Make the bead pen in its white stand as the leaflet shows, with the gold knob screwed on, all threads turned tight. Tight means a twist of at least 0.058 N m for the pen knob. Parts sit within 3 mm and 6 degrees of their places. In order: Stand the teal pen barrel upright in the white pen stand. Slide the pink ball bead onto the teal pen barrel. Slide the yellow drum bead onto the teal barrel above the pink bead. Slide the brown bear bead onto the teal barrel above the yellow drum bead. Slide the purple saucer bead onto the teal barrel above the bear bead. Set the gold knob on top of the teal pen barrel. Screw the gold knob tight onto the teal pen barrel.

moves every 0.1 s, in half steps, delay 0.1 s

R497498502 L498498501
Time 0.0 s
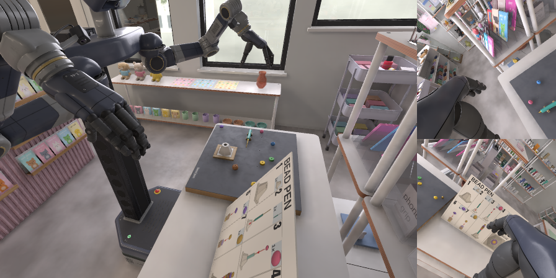C535 R455557330500600500596500472096t515488623i521606624m504606625r487607622l472604602e375560337 L548567476500600500404500528096t515512623i521394624m504394625r487393622l472396602e498559544

R498494501 L499494503
R498484501e502484499 L498486504e500486500
R498470504e502470499 L497472502e500472500
R498458504e502460499 L497458502e502460499
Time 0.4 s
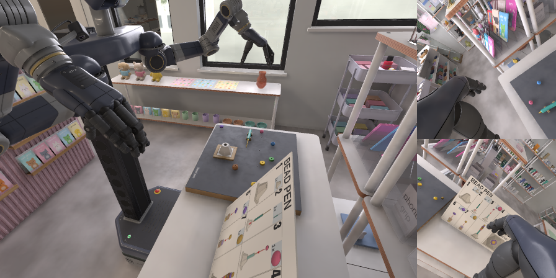C535 R455553330500600500596500472096t515488623i521606624m504606625r487607622l472604602e375557337 L548563475500600500404500528096t515512623i521394624m504394625r487393622l472396602e498555544

R497448502e504452500 L497448502e501454497
R498452501e504456500 L499452503e502458496
R499460503e503462498 L499460503e501462497
R499460503e502462499 L498462501e502462499
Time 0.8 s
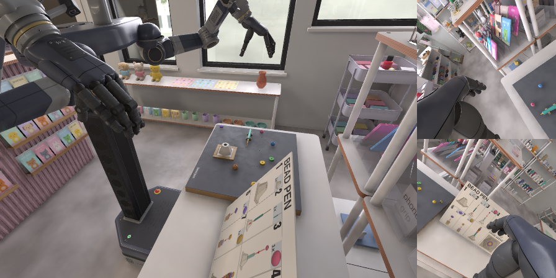C535 R455543330500600500596500472096t515488623i521606624m504606625r487607622l472604602e376547337 L548553476500600500404500528096t515512623i521394624m504394625r487393622l472396602e498546543

R498458501e502458499 L498458501e502458499
R497456502e502456499 L497454502e500456500
R497456502e502456499 L498456504e500458500
R498454504e502456499 L498454504e502458499
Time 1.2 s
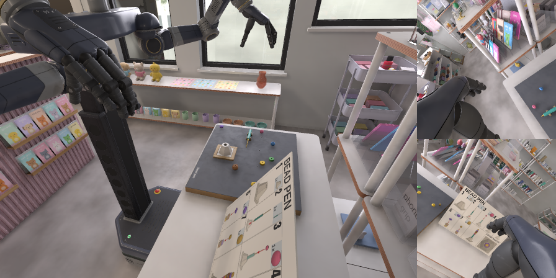C535 R455534330500600500596500472096t515488623i521606624m504606625r487607622l472604602e376537337 L547544476500600500404500528096t515512623i521394624m504394625r487393622l472396602e498536543

R499454503e502456499 L498454501e502456499
R499460503e500460500 L498462501e500458500
R497474502e497470499 L498474501e499470503
R497488502 L498488504
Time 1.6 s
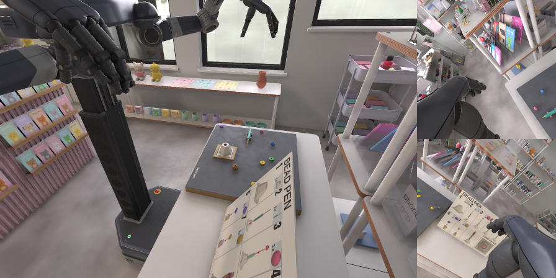C535 R455526330500600500596500472096t515488623i521606624m504606625r487607622l472604602e375529337 L548535475500600500404500528096t515512623i521394624m504394625r487393622l472396602e498528544

hold
hold
hold
hold
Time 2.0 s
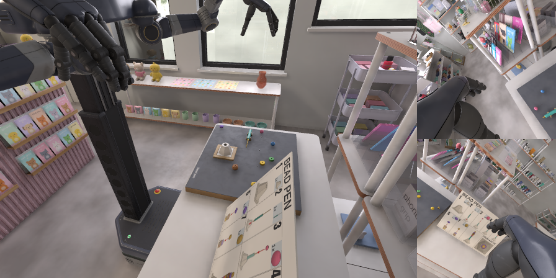C535 R455526330500600500596500472096t515488623i521606624m504606625r487607622l472604602e375529337 L548535476500600500404500528096t515512623i521394624m504394625r487393622l472396602e498528544

hold
B505493500
B513480500
B519470500
B521467499
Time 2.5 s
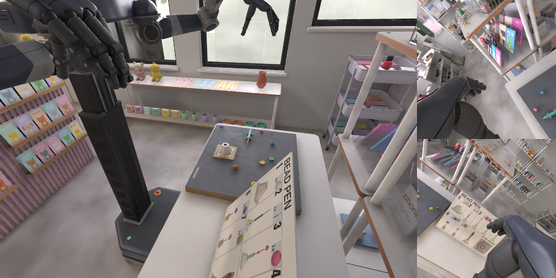C535 R457524326500600499596500472096t515488623i521606624m504606625r487607622l472604602e378529328 L549535472500600499404500528096t515512623i521394624m504394625r487393622l472396602e500528535

B517473499
B509486499
hold
hold
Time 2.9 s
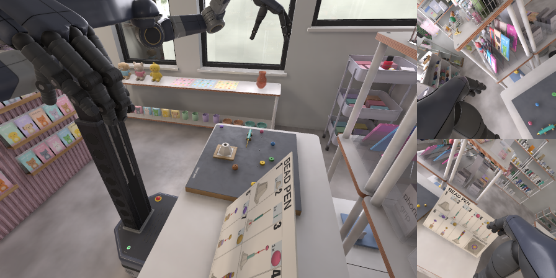C535 R461527309499600502596501471096t515488623i521606624m504606625r487607622l472604602e380529320 L553536454500600501404499529096t515512623i521394624m504394625r487393622l472396602e503528527

hold
hold
hold
hold
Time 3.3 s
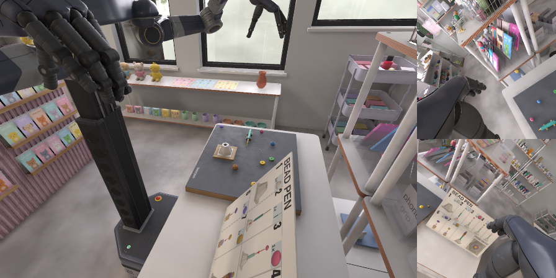C535 R459525315500600500596500471096t515488623i521606624m504606625r487607622l472604602e380529320 L552535461500600499404500528096t515512623i521394624m504394625r487393622l472396602e503528527

hold
hold
hold
R496496509
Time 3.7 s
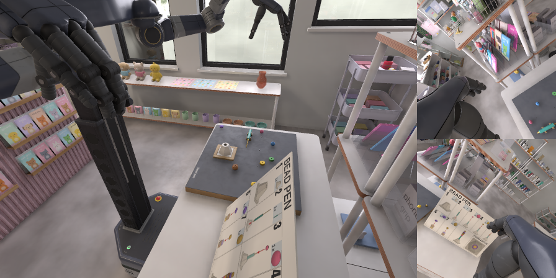C535 R460526313500600501596500472096t515488623i521606624m504606625r487607622l472604602e380529320 L552535458500600500404500529096t515512623i521394624m504394625r487393622l472396602e503527527

L500500500
Li501500500r500516501l500505502
Li502500500m501500500r500543492l502529507
Li502500500m502500500r502562465l506558491
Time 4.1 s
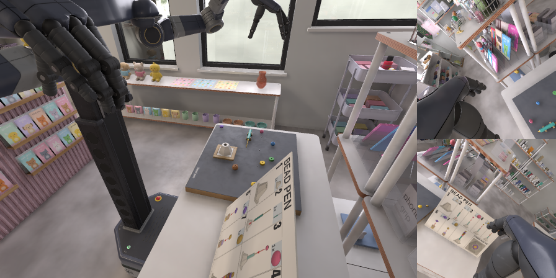C535 R460526313500600500596500472096t515488623i521606624m504606625r487607622l472604602e380529320 L553535458500600500404500528096t515512623i522395624m504394625r487403622l472399604e503527527

Lr503548448l507559463
Ll505533455
Li501500500l501507468
Ll500499489
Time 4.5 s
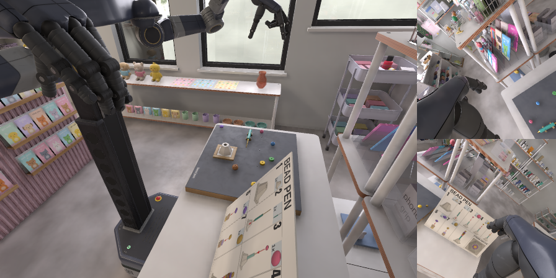C535 R460526313500600500596500472096t515488623i521606624m504606625r487607622l472604602e380529320 L552535459500600500404500528096t515512623i523394624m506394625r490460572l479462568e503527527

L498502501t500498501i500504501m500502500r500500495l500500495
L493524500498500497500t500489501i500514501m500511500
L486552497498500492500t500489501i500515501m500512500
L483576494497500488500t500487501i500511500m500512500
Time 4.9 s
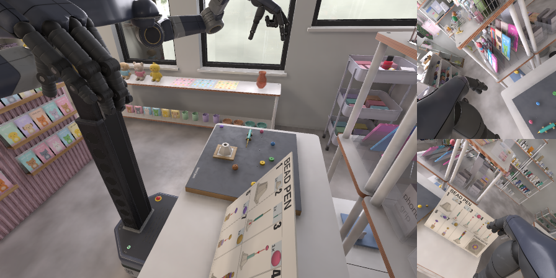C535 R460526313500600500596500472096t515488623i521606624m504606625r487607622l472604602e380529320 L552539458502600499404502528088t515506624i524404626m506400625r490460566l479461560e502532529

L479592492496500486500t500488500i500511500m500512500e483568522
L478600490496500486500t500488500i500511500m500512500e476572526
L477602488496500486500t500489500i500511500m500512500e473574521
L476604487493500485500t500489500i500512500m500512500e466578521
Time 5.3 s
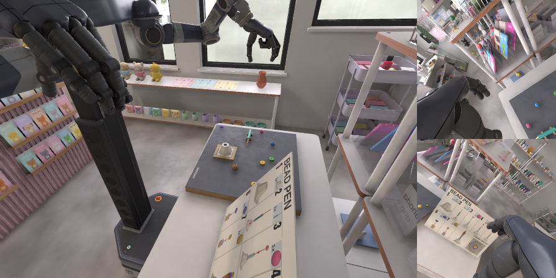C535 R460526313500600500596500472096t515488623i521606624m504606625r487607622l472604602e380529320 L548560455512599497405512528059t515491624i524419626m506415625r490460566l478461560e497548534

L477604488493500485500t500490500i500512500m500512500e461580516
L475602489495500484500t500491500i500512500m500512500e458578511
L475602489495500484500t500490500i500506500m500511500e453576507
L477604488496500486500t500490500i500504500m500505500e448576503
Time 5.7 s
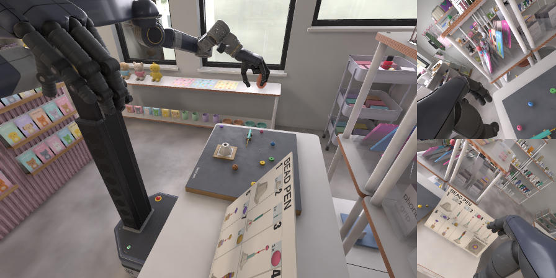C535 R460526313500600500596500472096t515488623i521606624m504606625r487607622l472604602e380529320 L544583452524597493407525527033t515479625i524433626m506430625r490460566l478461560e487565537

L478604490496500486500t500498499i500503499e442576500
L478602490495500484500t501487496i499509497m500508497r500499498l500500498e435572497
L477602488495500484500t500498499i500502499m500502499r500499500l500500499e433568494
L479596489495500484500t501486497i499506499m500506498r500500499l501500498e436558490
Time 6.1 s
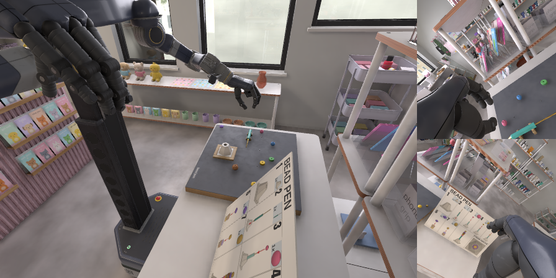C535 R460526313500600500596500472096t515488623i521606624m504606625r487607622l472604602e380529320 L539606449534593490410536526015t516469623i523440624m506438624r490460565l478461559e473581537

L483588491496500486500t502478492i499509497m500509496r500500497l501500497e442548488
L491570493498500489500t503474489i498512496m500512495e460534487
L501550495498500492500t499512504i501492502m500494503r500500502l500500502e476522487
L506528499i501491503r500500502l500500503
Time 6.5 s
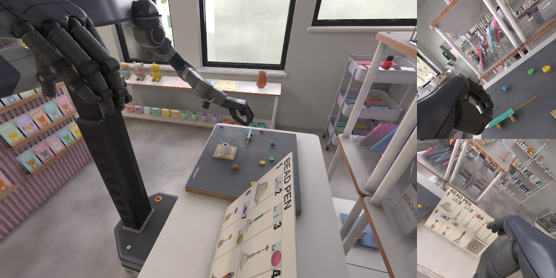C535 R460526313500600500596500472096t515488623i521606624m504606625r487607622l472604602e380529320 L537623447543590488414544525000t517452618i523445623m506446621r490460562l479461556e464590534

hold
L499500503r500500501
hold
hold
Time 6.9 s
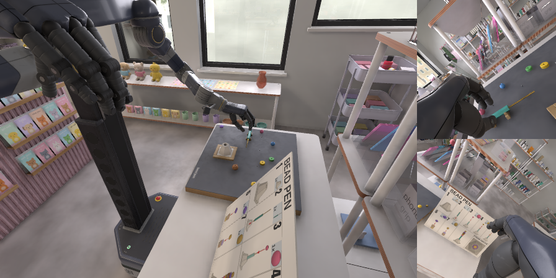C535 R460526313500600500596500472096t515488623i521606624m504606625r487607622l472604602e380529320 L538626446543589487414545525020t515471625i524436626m506436626r490460566l479461559e463590533

hold
L498498504
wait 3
L504512500
L511526498
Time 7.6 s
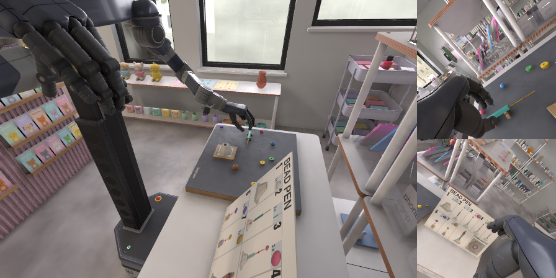C535 R460526313500600500596500472096t515488623i521606624m504606625r487607622l472604602e380529320 L538626446543589487414545525020t515471625i524436626m506436626r490460566l479461559e463590533

L512528497
L511522498
L507516500
L504512500
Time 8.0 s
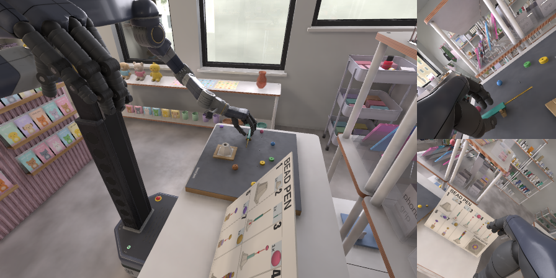C535 R460526313500600500596500472096t515488623i521606624m504606625r487607622l472604602e380529320 L541632446543589487414545525020t515471625i524436626m506436626r490460566l479461559e463592531

L501506502
hold
hold
Lt500496500i500505500m500505500
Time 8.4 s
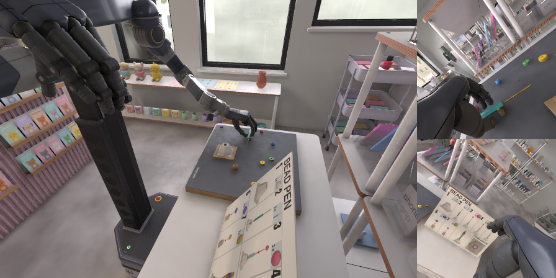C535 R460526313500600500596500472096t515488623i521606624m504606625r487607622l472604602e380529320 L541633446543589487414545525019t515470624i524436626m506436626r490460566l479461559e463592531

Lt500495500i500506500m500506500
R499498503 Lt500495500i500506500
Lt500495500i500506500m500506500
Lt500495500m500506500
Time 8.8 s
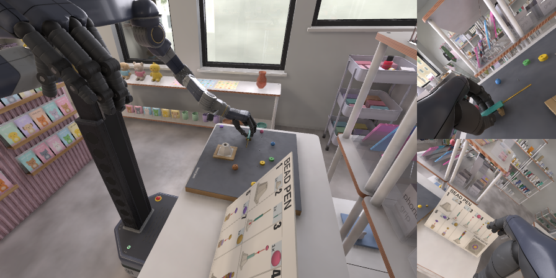C535 R460526313500600500596500472096t515488623i521606624m504606625r487607622l472604602e380529320 L541633446543589487414545525009t515466625i524442626m506441626r490460566l479461559e463592531

Lt500499499i500502499m500501499
Lt501483493i498509496m500508495r500500499l500500499
Lt504467484i496517492m499515490r500500497l500500497
Lt506459476i495523489m499521487l501500497
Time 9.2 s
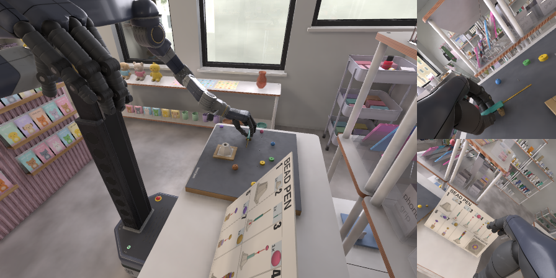C535 R460526313500600500596500472096t515488623i521606624m504606625r487607622l472604602e380529320 L541633446543589487414545525006t515464624i524443626m506443625r491460565l479461558e463592531

L499498503501500506500t506460477m499520488r500500497
L501498502504500511500r500500497l501499498
L501496502505500513500l500500498
L501496502504500514500m500519489r499500497l500500498
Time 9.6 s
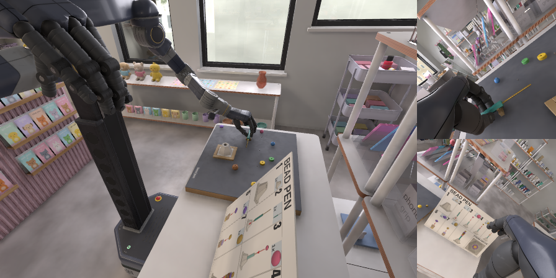C535 R460526313500600500596500471096t515488623i521606624m504606625r487607622l472604602e380529320 L541633445537592489412539526005t515463624i523444625m505444624r491460561l479460555e467590531

L501498502502500511500r499500497l500500498
hold
L497498502t506459476i496521490m499518490r500499498l500499498
hold
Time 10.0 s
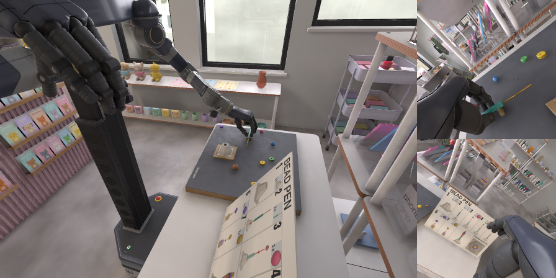C535 R460526313500600500596500472096t515488623i521606624m504606625r487607622l472604602e380529320 L541633445533594490410535527005t515464624i523444625m506444624r490460558l479460553e469589531

hold
Ri499500500m500493500r500499500 Lr500499499l500499499
Ri497500500m500467494r500480501l501492504
Ri495500500m501444473r501448487l503463506
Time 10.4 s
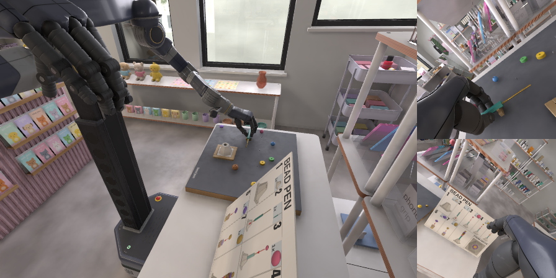C535 R460526313500600500596500472096t515488623i520606624m504595625r487602622l472603603e380529320 L541633445533594490410535527005t514464624i522444625m504444624r490459557l478459552e469589531

Ri495500500m502449457r502437457l507439486 Lr500499499l500499499
Rm501472460r502457447l506446460
Rr502485460l505473455
Rm501498492r501499486l501496473
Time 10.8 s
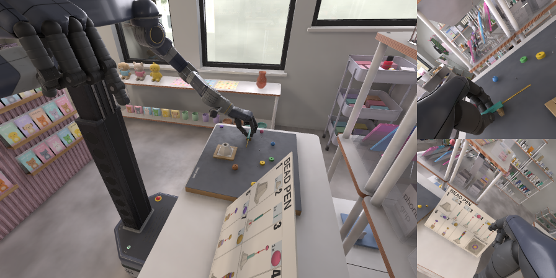C535 R460526313500600500596500471072t515488623i515605624m506544580r490540571l479538572e380529320 L541633445533594490410535527005t514464624i522444625m504444624r490458556l478458551e469589531

Rm501499495r500500498l500500491
Rr500500498
Rm500500497l500500498
hold
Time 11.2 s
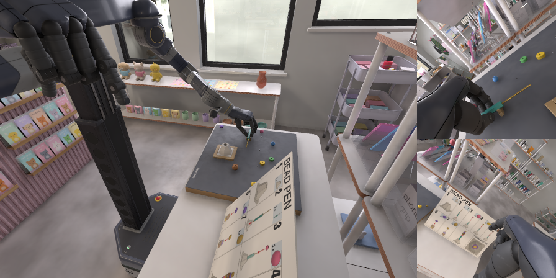C535 R460526313500600500596500472072t515488623i515605624m506544575r490540567l479539562e380529320 L541633445533594490410535527005t514464624i522444625m504444624r490458556l478458551e469589531

Rr500500499l500500498
Rl500500498
hold
R500502507t500504501i500491502
R514518520t500512501i500483499
R531536535t500511501i500484497
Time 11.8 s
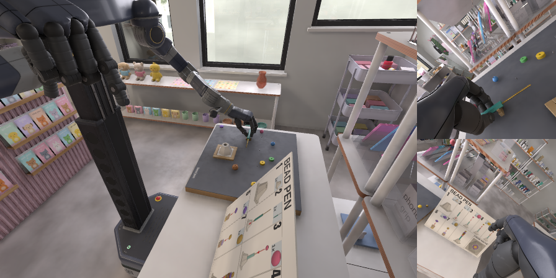C535 R461528314500600500596500471062t515492624i515596625m506544574r490540567l478539560e380530320 L541633445533594490410535527005t514464624i522444625m504444624r490458556l478458551e469589531

R544552550500502500500t500512499i500488490
R551560558t500510494i501488484e523520491
R555564560t500512487i501489487e529516490
R556566562500502500500t500511484i501490492
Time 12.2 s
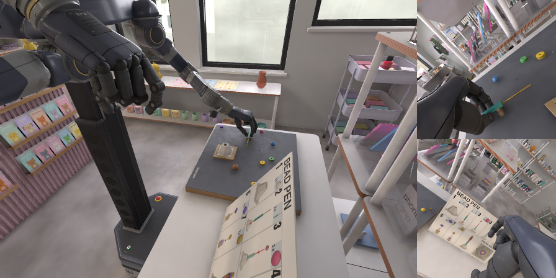C535 R473541326499600500596501471037t516509619i516577609m506544574r490540567l478539560e386534318 L541633445533594490410535527005t514464624i522444625m504444624r490458556l478458551e469589531

R556566562t501511487i501492498
R556566562t501512494i501495500 Lt506459476r499499500
R555564560499502498500t500503499i501497499r500501499
R555564560t501509497i502489496m500500497r500500497l501501498e556510492
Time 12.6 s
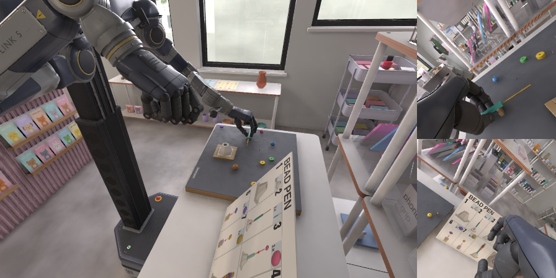C535 R486556339499600500595501469020t516521607i517570607m506544574r490540566l478539560e397538316 L541633445533594490410535527005t514464624i522444625m504444624r490457556l478458551e469589531

R555566560t501502499i500499500m500500501r500500499l501500500e562512495
R555566560500502500500m500500501e571514497 Lt506459476m501517491
R556566562t500500501r500500501l500500501e574518500
R555564560499502498500e576520506
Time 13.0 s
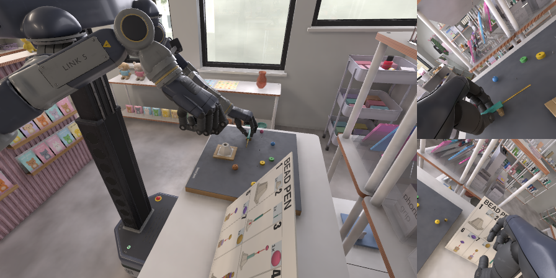C535 R499571351499600500595501468017t517524606i517568607m506544574r490540566l479539559e412541315 L541633445533594490410535527005t514464624i522444625m503444624r489457556l478458551e469589531

R555566560e581526514
R555566560499502498500i500501500e581526519
R556566562e579526523
R555564560e580528532
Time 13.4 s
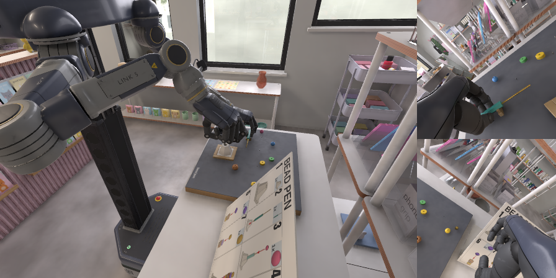C535 R511586364499600500594501467017t517525606i517569607m506544575r490540566l479539560e430546319 L541633445533594490410535527005t513464624i521444625m503444624r489457556l478458551e469589531

R555564560500502500500e574532535
R555566560e570534539
R557566559499502498500e569530545
R557566559e565530550
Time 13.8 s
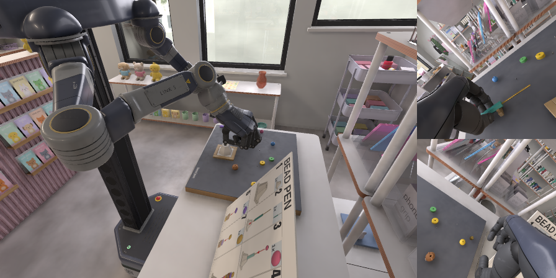C535 R524601377499600500594501466017t517525606i517570607m506544575r490540566l479539560e446553328 L541633445533594490410535527005t513464624i521444625m503444624r489457556l478458551e469589531

R554566559499502498500e561532554
R554566559e557530559
R556564558501502497500e555528565
R556564558e550526568
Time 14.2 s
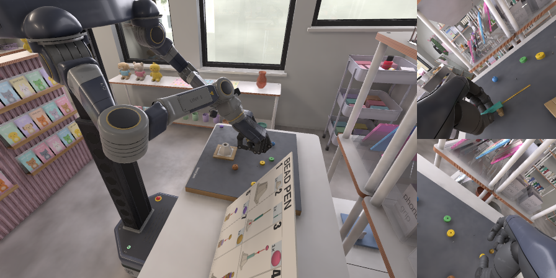C535 R537616390500600500594500465017t517525606i517570607m506544575r490540566l479539560e459559341 L541633445533594490410535527005t513464624i521444625m503444624r489457556l478458551e469589531

R551560553500502500500
R543554544
R527546530501502497500
R513536513
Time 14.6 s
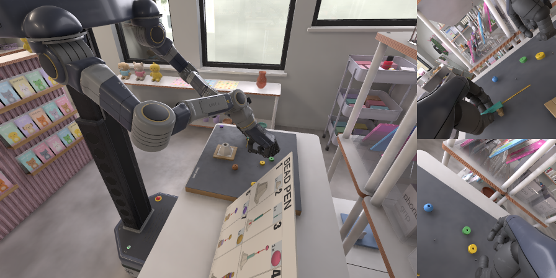C535 R547629400499600500593500464017t517525606i517570607m506544575r490540566l479539560e466564354 L541633445533594490410535527005t513464624i521444625m503444624r489457556l478458551e469589531

R502520503
Lt505459476i497522489
hold
hold
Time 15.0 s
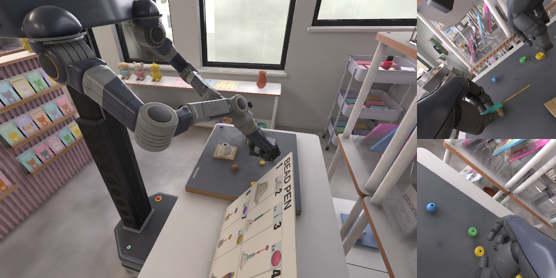C535 R547632400500600500593500464017t517525606i517570607m506544575r490540566l479539560e466565355 L541633445533594490410535527004t513464624i525444625m503445624r489457556l478458551e469589531

Lm502515493
hold
R496496500
R496496500
hold
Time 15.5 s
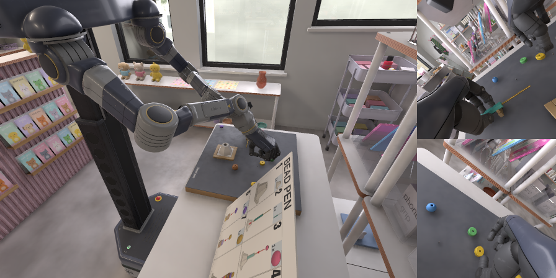C535 R547632400500600500593500464017t517525606i517570607m506544575r490540566l479539560e466565355 L541633445533594489410535527004t512464624i525445625m502446624r489457556l478458551e469589530

hold
R498514501 Lt507458476
R499528498e503506510
R497530499
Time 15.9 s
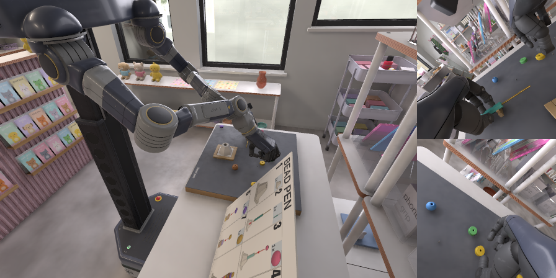C535 R547635400500600500593500464017t517525606i517570607m506544575r490540566l479539560e466566356 L541633445533594489410535527004t512464624i525445625m502446624r489457556l478458551e469589530

R498524501500500500500
R498520501
R498512501 Lt508458476i494522489
R497506502
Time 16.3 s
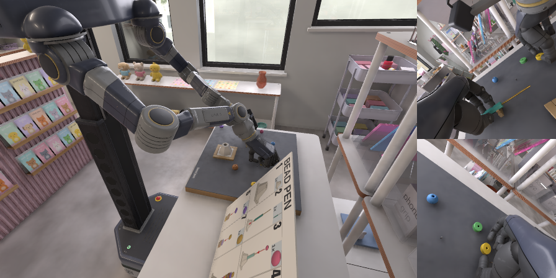C535 R547640400500600500593500464017t517525606i517570607m506544575r490540566l479539560e466568357 L541633445533594489410535527004t512464624i524445625m502446624r489457556l478458551e469589530

Lt508458475
hold
Rt500504500i500496501
Rt500505500
Ri500495500
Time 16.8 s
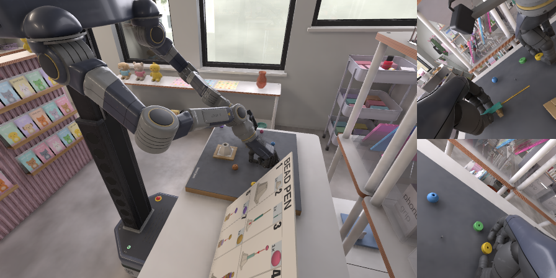C535 R547640400500600500593500464015t517527606i517569607m506544575r490540566l479539560e466568357 L541633445533594489410535527004t512464624i521444625m501446624r489457556l478458551e469589531

Ri500495500
Ri501495500
Rt500501500i500495500
Rt501502500i501495500
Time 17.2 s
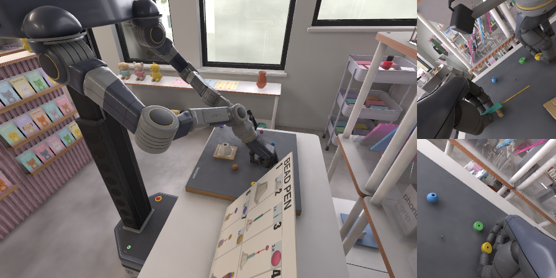C535 R547640400500600500593500463009t517530606i518564608m506544574r490540566l479539560e466568357 L541633445533594489410535527004t512464624i521444625m501446624r489457556l478458551e469589531

Rt500503500i500495500
Rt500500499i500499500
Ri500499499m500500498r500501498l500500498
R497498502m500500497
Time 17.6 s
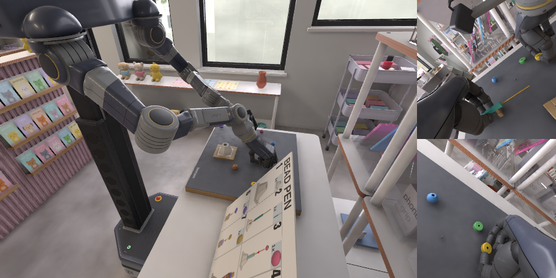C535 R547640400500600500593500463008t517530606i518562608m506544574r490540565l479539559e466568357 L541633445533594489410535527004t512464624i521444625m501446624r489457556l478458551e469589531

R498484501500498500500t500502499i500498499m500500497r500500497l500500497
R497466499500496500500i500498500m500500497r500500498
R492444491500492500500r500500498
R483428480500488500500m500500498e490468457
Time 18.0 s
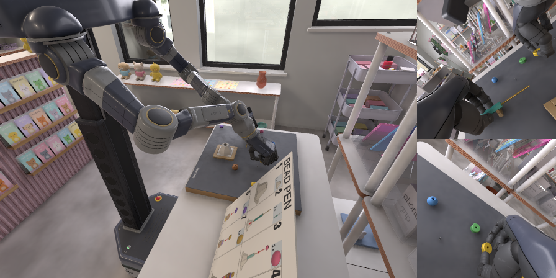C535 R547633399500600500594500467007t517531606i518562608m506544570r490540562l479539556e465566354 L541633445533594489410535527004t512464624i521444625m501446624r489457556l478458551e469589531

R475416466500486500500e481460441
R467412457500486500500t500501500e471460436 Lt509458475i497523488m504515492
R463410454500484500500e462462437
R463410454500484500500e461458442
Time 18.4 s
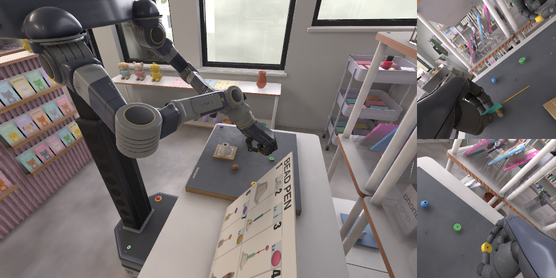C535 R540614390500600500597500477006t517531606i518562608m506544569r490541562l479539556e458557340 L541633444533594489410535527004t512464624i523445625m501446624r489457556l478458551e469589531

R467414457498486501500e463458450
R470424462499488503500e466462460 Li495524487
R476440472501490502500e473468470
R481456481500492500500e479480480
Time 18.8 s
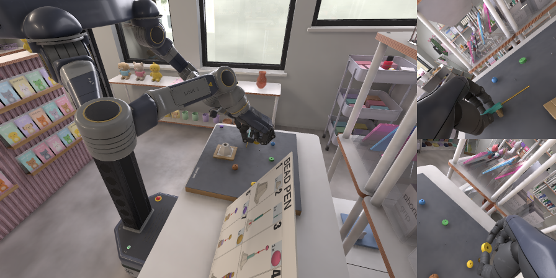C535 R534598381500600500599500487006t517531606i518562608m506544569r490541562l479539556e451549330 L541633445533594489410535527004t512464624i523445625m501446624r489457556l478458551e469589531

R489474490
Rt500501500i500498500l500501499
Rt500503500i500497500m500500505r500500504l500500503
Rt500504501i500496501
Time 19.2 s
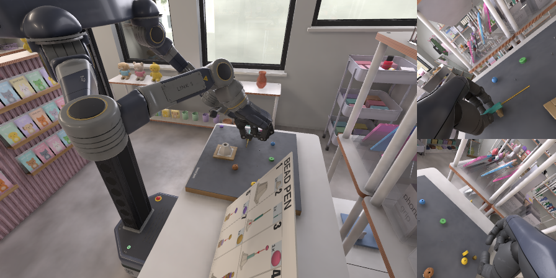C535 R533595380500600500599500488003t517533606i518559608m506543570r490540563l478540556e449548329 L541633445533594489410535527004t512464624i523445625m501446624r489457556l478458551e469589530

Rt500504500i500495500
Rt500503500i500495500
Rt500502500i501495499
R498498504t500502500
